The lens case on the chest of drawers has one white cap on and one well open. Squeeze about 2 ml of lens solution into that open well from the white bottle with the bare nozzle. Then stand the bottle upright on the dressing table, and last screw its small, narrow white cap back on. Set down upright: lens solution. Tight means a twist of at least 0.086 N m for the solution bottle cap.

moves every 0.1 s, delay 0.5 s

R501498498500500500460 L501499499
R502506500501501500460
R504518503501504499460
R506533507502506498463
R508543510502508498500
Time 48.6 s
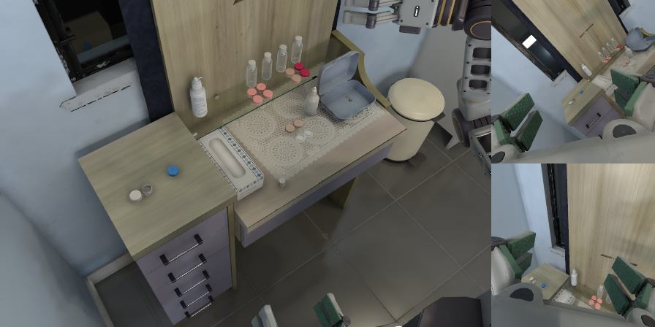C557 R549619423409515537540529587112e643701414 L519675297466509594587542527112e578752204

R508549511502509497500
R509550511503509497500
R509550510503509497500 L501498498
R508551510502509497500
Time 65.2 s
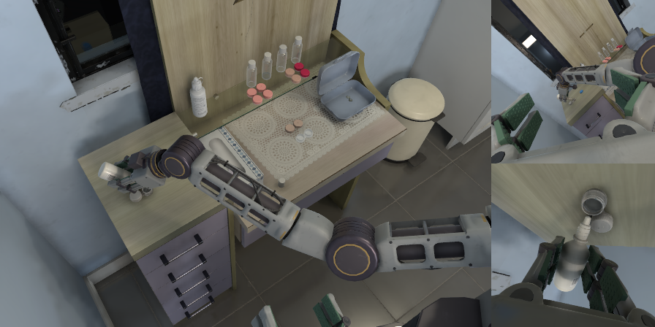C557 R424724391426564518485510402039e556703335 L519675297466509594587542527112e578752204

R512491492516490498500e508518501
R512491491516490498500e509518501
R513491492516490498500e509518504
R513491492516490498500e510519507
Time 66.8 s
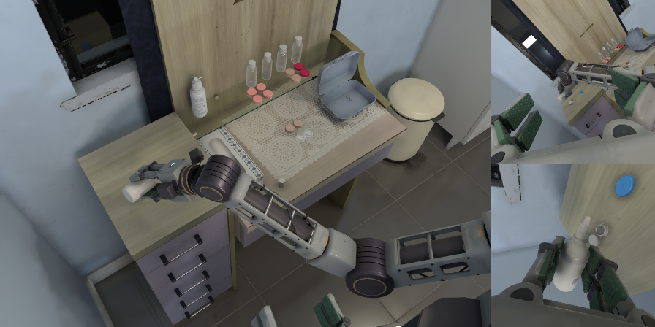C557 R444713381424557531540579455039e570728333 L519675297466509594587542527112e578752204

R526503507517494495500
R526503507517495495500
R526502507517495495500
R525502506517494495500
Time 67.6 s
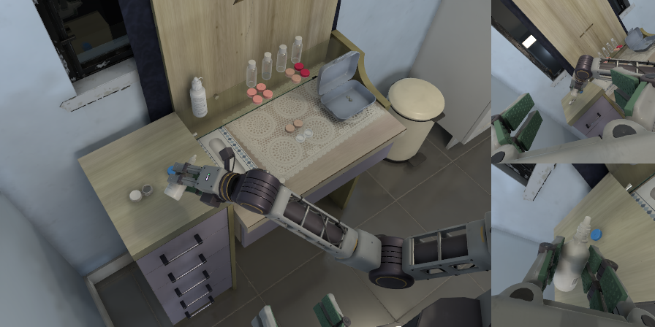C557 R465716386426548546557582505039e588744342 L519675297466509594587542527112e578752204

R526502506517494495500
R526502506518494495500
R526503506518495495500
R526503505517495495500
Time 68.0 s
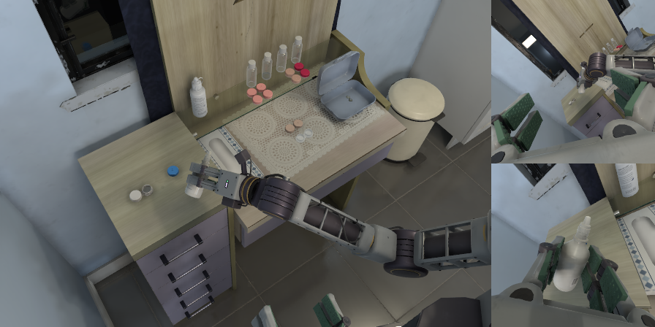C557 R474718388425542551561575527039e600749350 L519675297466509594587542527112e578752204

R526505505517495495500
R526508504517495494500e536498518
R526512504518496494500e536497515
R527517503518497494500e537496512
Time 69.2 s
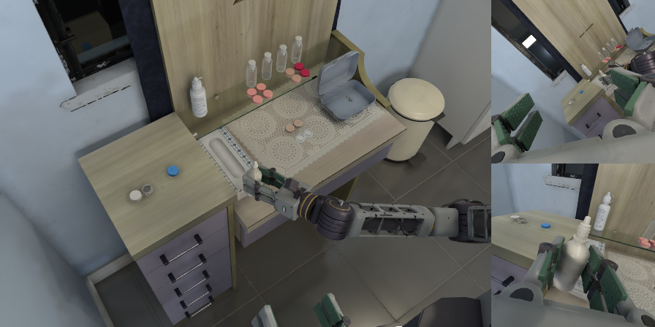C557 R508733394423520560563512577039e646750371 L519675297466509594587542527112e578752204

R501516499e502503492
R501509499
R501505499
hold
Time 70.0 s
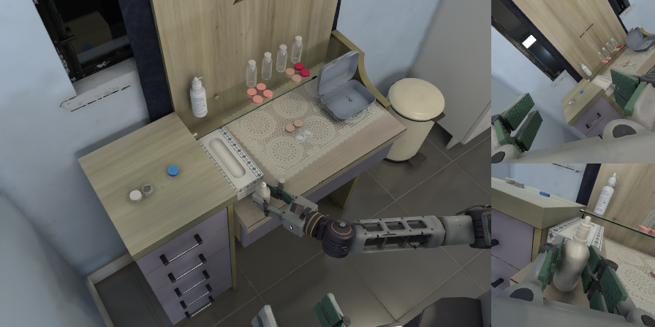C557 R513753394424517562563500578039e657750367 L519675297466509594587542527112e578752204

hold
hold
hold
R502489499498499496500
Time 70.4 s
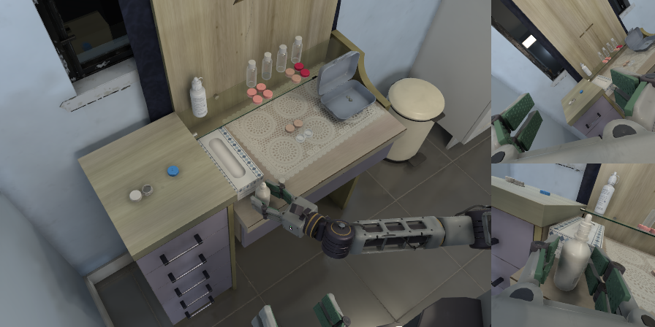C557 R513754394424517562563500578062e657750367 L519675297466509594587542527112e578752204

R503479498496498492500
R504469497493498488500e490494517
R504467497492497486500e484494518
R502468498491496484500e477492523
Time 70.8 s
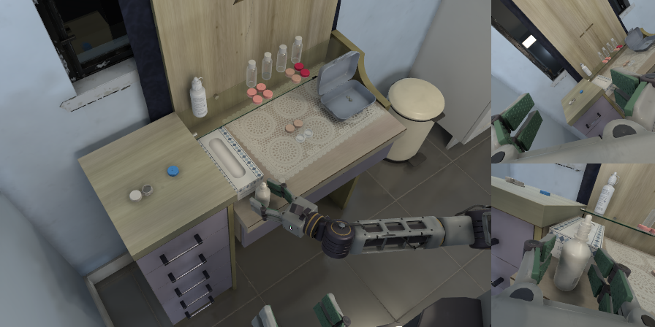C557 R513754394424517562563500578064e657750367 L519675297466509594587542527112e578752204

R501471500491496483500
R500472501491496483500
R500473501491497483500
R500474502490497483500
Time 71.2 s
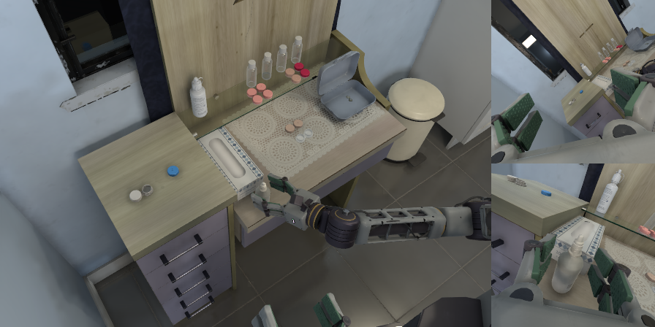C557 R514745393425531559561498579064e656748372 L519675297466509594587542527112e578752204

R501476503490497483472
R503482505490496483500
R506490508490496483500e474479520
R509498511491497483500e485470528
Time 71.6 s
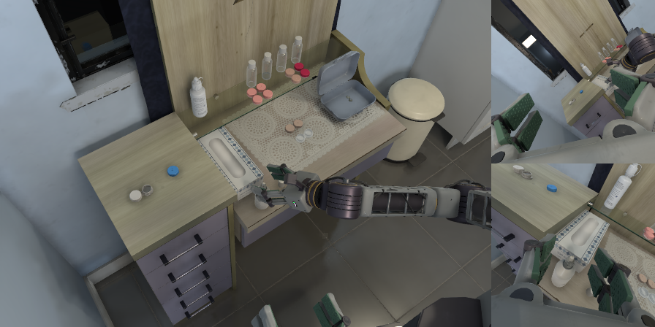C557 R514734393432555549555495583064e646744381 L519675297466509594587542527112e578752205

R511504513491497483500e493466531
R511506513490497483500e496465529
R511507513490496483500e496465526
R512506514491496483500e496466523
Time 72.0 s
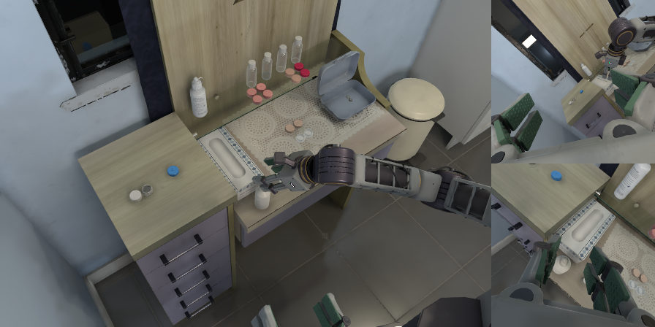C557 R515726395446576536550495587040e631738388 L519675297466509594587542527112e578752205

R512507513491497483500e495468520
R512507513490497484500e493469516
R512506513490497484500e492472513
R510505511492497486500e491477509
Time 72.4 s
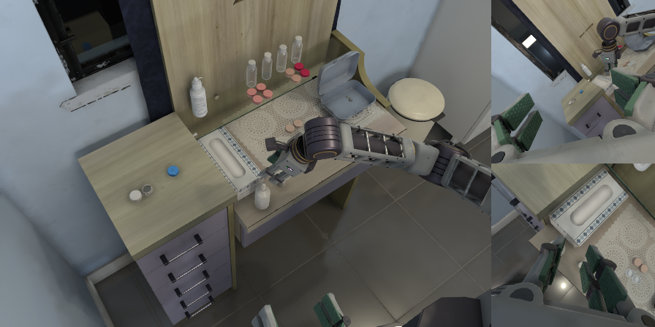C557 R519728400462589524545495589036e627725400 L519675297466509594587542527112e578752204

R508503508494498490500e492484506
R505501504497499495500e495491503
R503499501499499498500e497497501
hold
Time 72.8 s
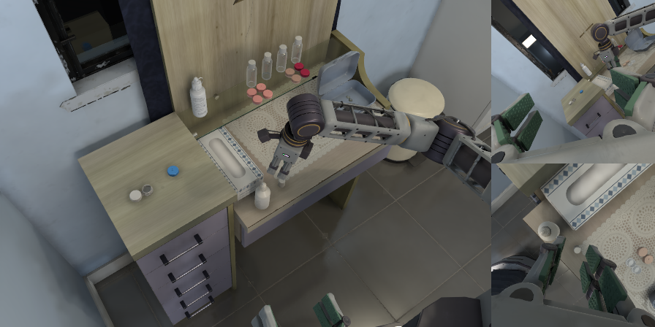C557 R524732406487599508539498592036e626711409 L519675297466509594587542527112e578752204

hold
hold
hold
hold
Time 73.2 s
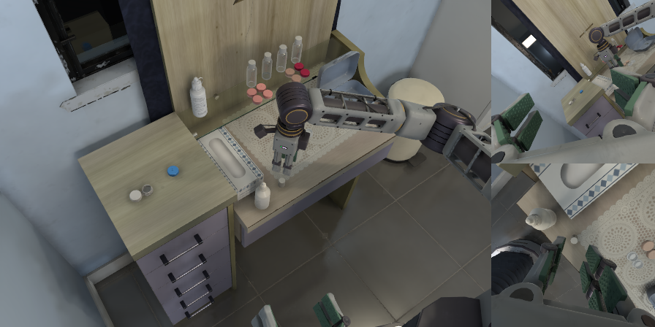C557 R526734409499600500536500593036e624704412 L519675297466509594587542527112e578752204

R500499498
hold
R501499499
hold
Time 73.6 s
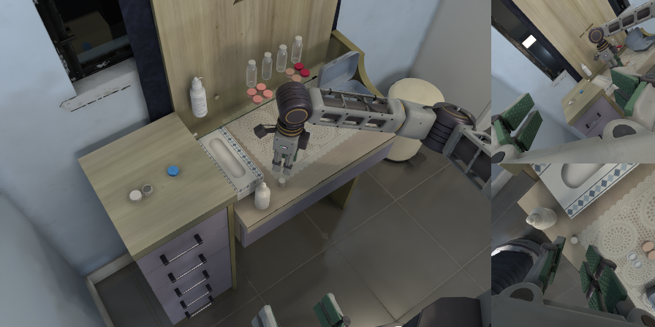C557 R526734409500600500536500593036e624704412 L519675297466509594587542527112e578752204

hold
R501508499e501497501
R501518500e504494503
R501528501e505499501
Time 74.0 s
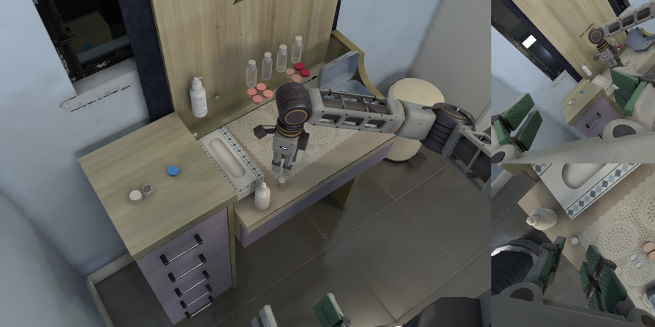C557 R526734409499600500535500593036e623704412 L519675297466509594587542527112e578752204

R502533501e504505499
R502534500
R501529500
R501523499
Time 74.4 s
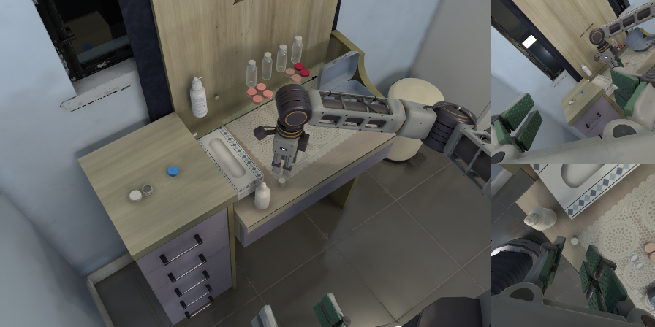C557 R526736409500600500535500594036e624703412 L519675297466509594587542527112e578752204

R501520499
R501514500
R501510499
R501504499
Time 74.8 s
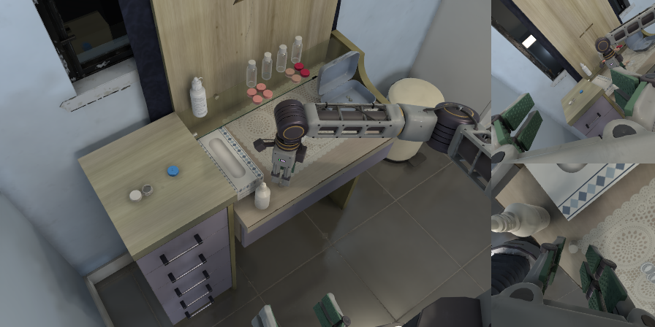C557 R526751410500600500535500593036e627704413 L519675297466509594587542527112e578752204

hold
hold
R501498499500500500474
R501498499
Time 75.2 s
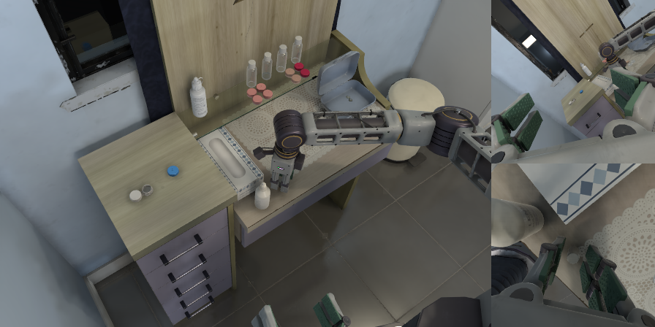C557 R526759410500600500535500593036e627706412 L519675297466509594587542527112e578752204

hold
hold
hold
hold
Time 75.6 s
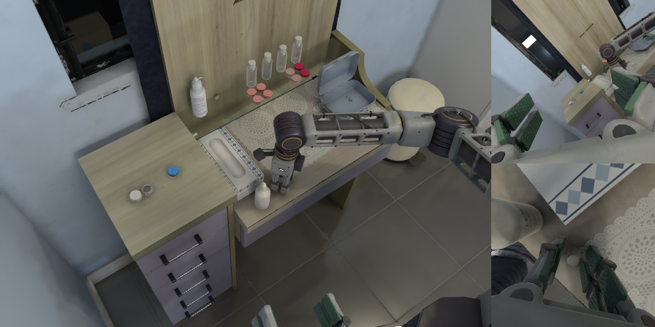C557 R526760410500600500535500593036e628706411 L519675297466509594587542527112e578752204

R501496499
R501485499500500500490
R500471499
R499458498500498500500
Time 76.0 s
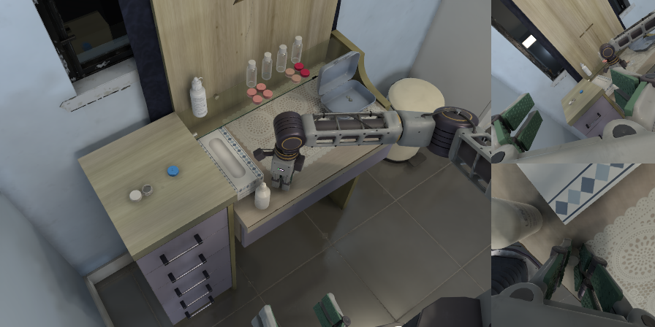C557 R527760410500600500535500593016e628706411 L519675297466509594587542527112e578752204

R498450497500495500500
R497447496500493500500
R495450493500493500500
R491460488500493500500e479491499
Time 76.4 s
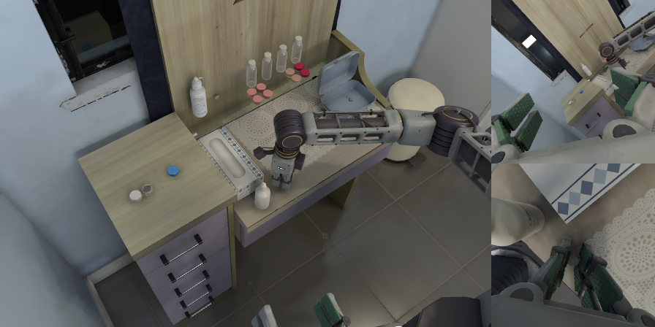C557 R526757410500600500535500594015e628706412 L519675297466509594587542527112e578752204

R485471483500493500500e476489498
R479483476500492500500e472489496
R475493472500492500500e470491494
R477498474501493500500e474492494
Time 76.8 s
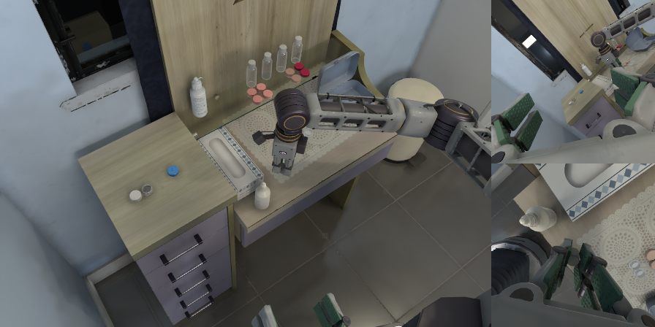C557 R525737409499600500529500596015e625701413 L519675297466509594587542527112e578752204

R483499481500495501500e481492496
R492498490
hold
hold
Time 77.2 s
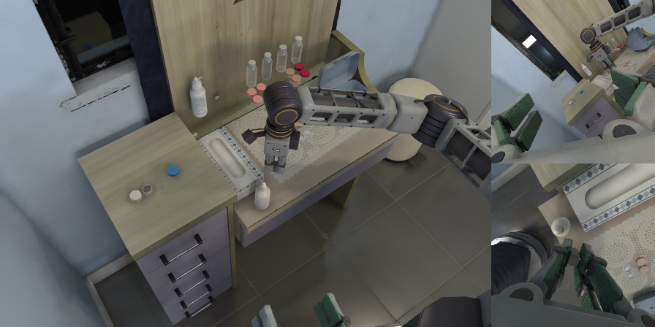C557 R518727401500600500518500598015e616697413 L519675297466509594587542527112e578752204

hold
R501503498
R501507497
R501512497
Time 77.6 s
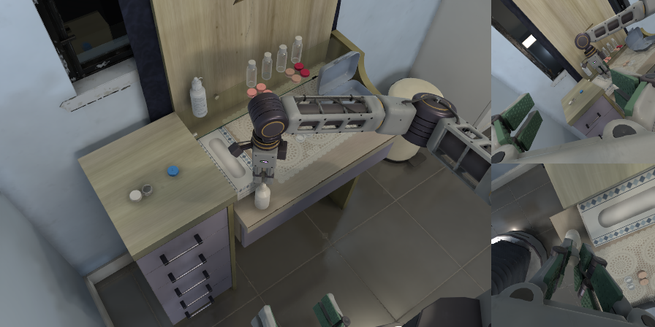C557 R512727395499600500512500599015e608694411 L519675297466509594587542527112e578752204

R501514498
R501514499
R501513499
R501510499
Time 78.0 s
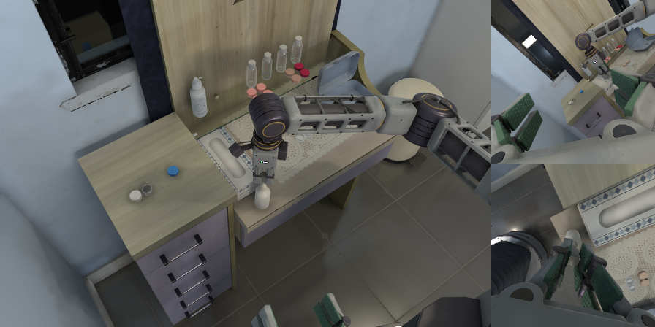C557 R512728395499600500512500599015e609694411 L519675297466509594587542527112e578752204

R501507499
R501504500
R501505499501503500500
R501506499501518500500
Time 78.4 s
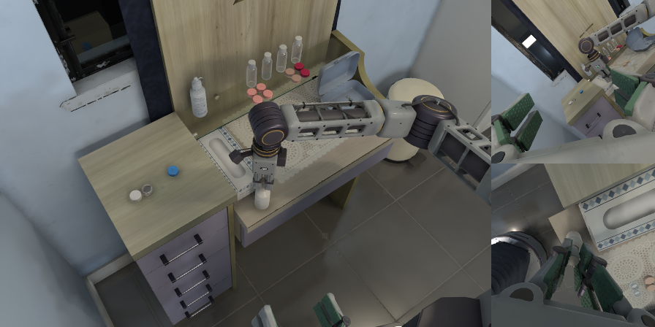C557 R512735395499600500512500599015e610696411 L519675297466509594587542527112e578752204

R501506499501533500500
R501506500501542500500
R501506499501544499500e497511495
R501506499501544499500
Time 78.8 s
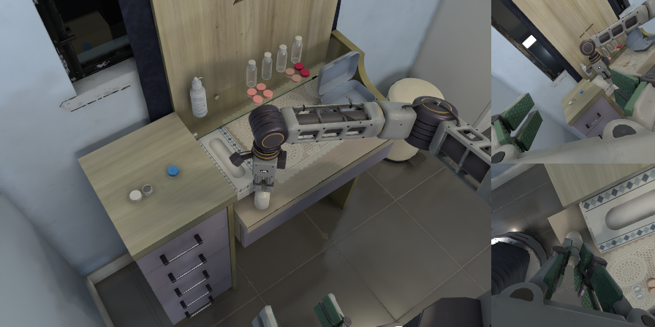C557 R512737395499600499513501599015e610697411 L519675297466509594587542527112e578752204

R502506499501544499500
R502506499501544499500
R502506499501544499500
R502506499501544499500
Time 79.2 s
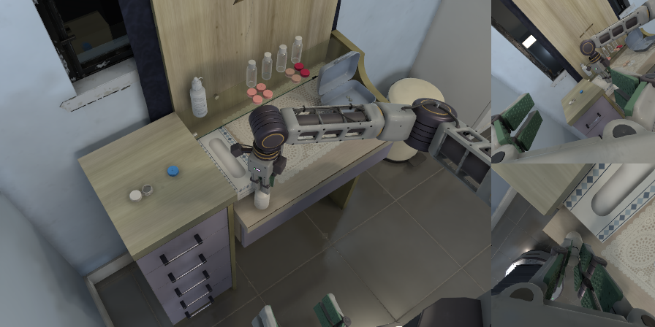C557 R512737395499600500556501583015e610698410 L519675297466509594587542527112e578752205

R502506499500544499500
R502506499500544499500
R502506499500544498500
R502506499500544498500
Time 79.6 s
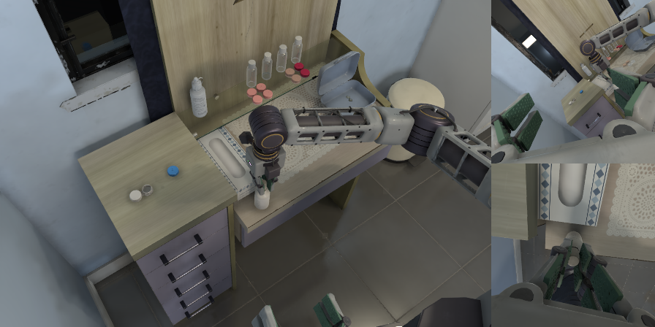C557 R512737395499600500594501534015e609701409 L519675297466509594587542527112e578752205

R502506499500544498500
R502506498500544498500
R502506498500544498500
R502506498500545498500
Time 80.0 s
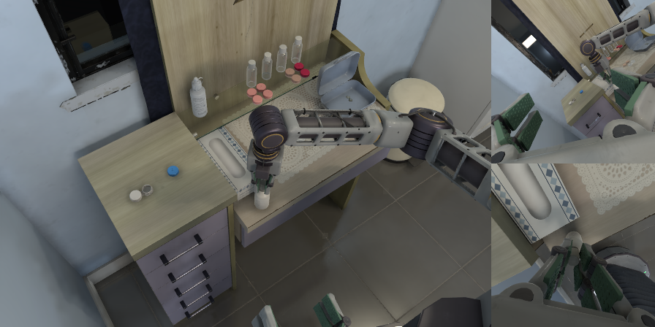C557 R512737395499600500596501472015e609703408 L519675297466509594587542527112e578752205

R502506498500544499500
R502506498500544499500
R502506498499544499500
R502506498499544499500
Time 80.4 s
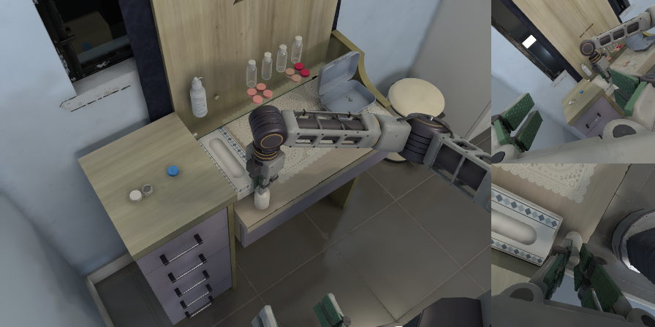C557 R512737395499600500567501426015e608706407 L519675297466509594587542527112e578752205

R502506498499544499500
R501506498499544499500
R501506498499545499500
R501506498499545499500e496510492
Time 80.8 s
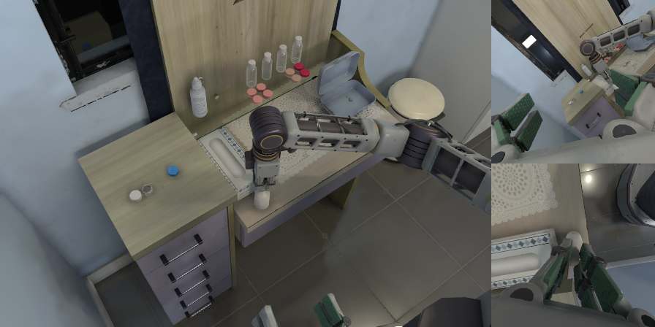C557 R512737395499600501511501401015e608710405 L519675297466509594587542527112e578752205

R501506498499545499500
R501506498499544500500
R501506497499543500500
R501506498499543500500e498508493
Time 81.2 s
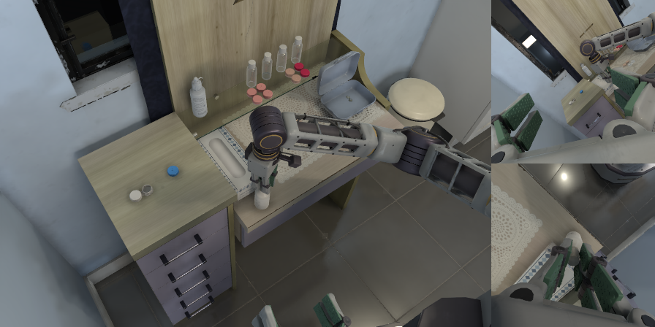C557 R512737395499600501443500418015e607713402 L519675297466509594587542527112e578752205

R501506498499543500500e500504497
R501506498499542500500e501503498
R501506498499542500500e500503498
R501506498500543500500e500503498
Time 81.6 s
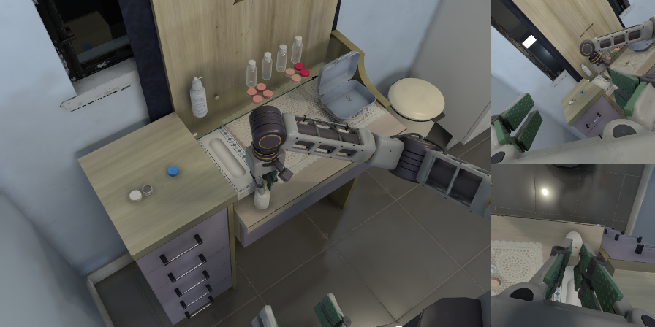C557 R512737395500600500405500468015e605717399 L519675297466509594587542527112e578752204

R501506498500543500500e501503499
R501506498500542500500e501503499
R501506499500542500500e501502499
R501506499500536500500e501502498
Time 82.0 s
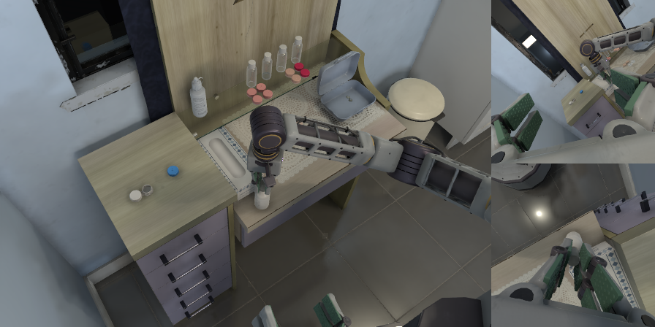C557 R512737395500600500404500527015e605719398 L519675297466509594587542527112e578752204

R501506499500521500500e501502498
hold
hold
R501502499
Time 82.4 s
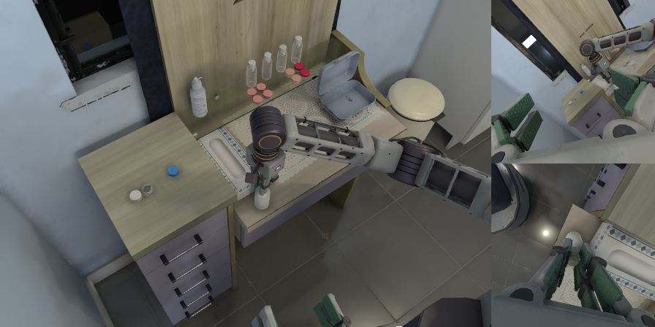C557 R512737395500600500437500577015e604719397 L519675297466509594587542527112e578752205

R501498499500500500513e500496504
Re501495504
R501498499
hold
